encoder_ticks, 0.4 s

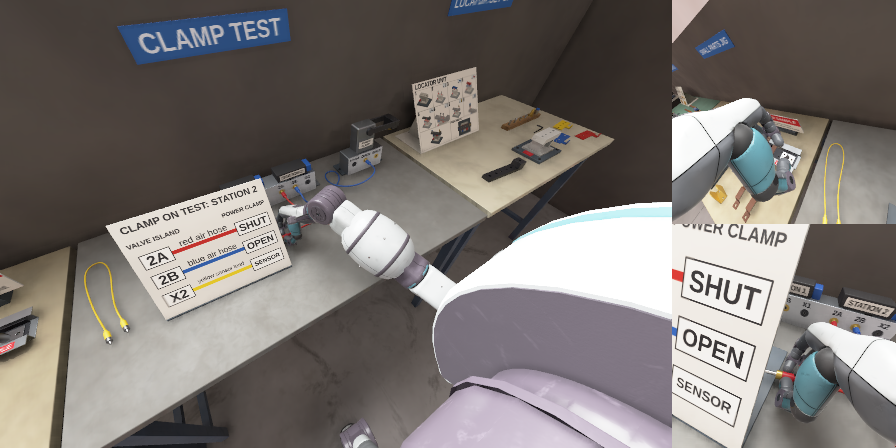R joints 18 28 -15 110 34 -67 30, 627 -169 13, -2 37 -93, 100 2 -1, 0, tips 24 45 132, 28 72 134, 9 56 78. L joints 99 70 -85 119 54 -91 97, 646 394 338, 12 -8 -99, -68 -73 -2, 11, tips 24 -36 133, 26 -81 135, 8 -55 93. Torso joints 560. Base. Head -32 49. Camera 105 -42 678, 55 -35 -76, -54 -84 0
2254,2364,1875,3294,2437,1282,2384,0,24,45,132,28,72,134,9,56,78,3175,2842,1079,3396,2659,1015,3149,11,24,-36,133,26,-81,135,8,-55,93,560,0,0,2048,1680,2607

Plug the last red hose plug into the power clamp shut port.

2270,2372,1881,3320,2447,1245,2399,0,25,50,129,28,66,131,9,56,78,3175,2842,1078,3396,2659,1015,3149,11,24,-36,133,26,-81,135,8,-54,93,561,0,0,2048,1680,2607
